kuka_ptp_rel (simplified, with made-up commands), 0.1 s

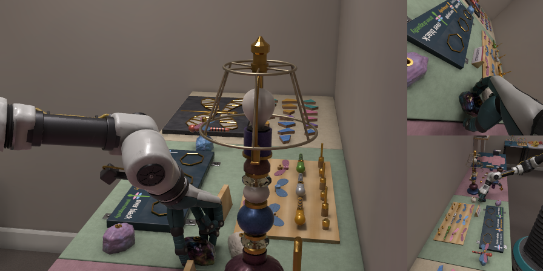R joints 6 44 68 66 -46 -56, 430 -542 21, 9 -19 -98, 90 44 0, 65, tips 15 7 124, 23 87 125, 6 87 126, -10 40 66, -21 39 60. Torso joints 418. Base. Camera -78 -1316 526, 53 79 -30, 83 -56 0

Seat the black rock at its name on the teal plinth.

GRIP(55.8)
SET_thumb({thumb_x -0.1, thumb_y 2.7, thumb_z 0.0})
SET_index({index_x 0.0, index_y -3.0, index_z 0.0})
SET_middle({middle_x 0.0, middle_y -2.6, middle_z 0.0})
